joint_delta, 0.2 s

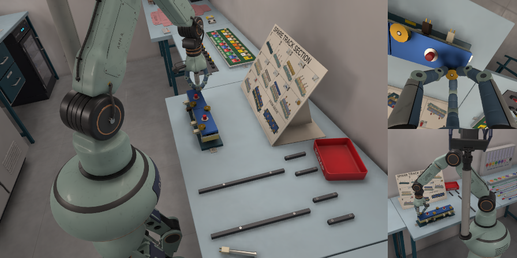R joints -47 31 106 -6 40 -29, 321 360 89, -1 0 -100, 17 99 0, 18, tips 0 -18 146, 14 9 146, -14 10 146. Torso joints 308. Base. Camera 179 -620 677, 7 77 -63, 97 -20 -13

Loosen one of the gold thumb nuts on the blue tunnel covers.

R501499500497502221485t500517491i484485488m515485489 B500500500
